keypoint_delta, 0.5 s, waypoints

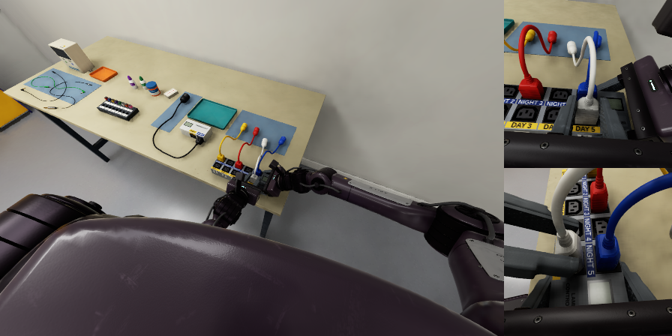R 25 665 329, -68 66 32, 42 0 91, 75. L 8 606 317, 38 49 78, 90 0 -43, 29. Camera 1485, 0 86 51, 100 0 0

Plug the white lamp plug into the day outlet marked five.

R502505497504499509495500491 L500512500473501512525501487
